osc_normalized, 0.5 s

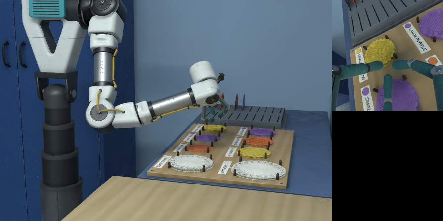R 204 -558 876, 76 -1 -65, -55 -54 -64, 19, tips 0 -15 200, 14 8 200, -14 8 200. Base. Camera -1578 -878 1300, 94 27 -22, 28 -96 0

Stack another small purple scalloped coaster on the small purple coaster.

[0.762, -0.102, 0.047, -0.401, -0.016, 0.323, 0.79, 0.000, 0.000, 0.000, 0.000, 0.000, 0.000, 0.000, 0.000, 0.000, 0.000, 0.000, 0.000]
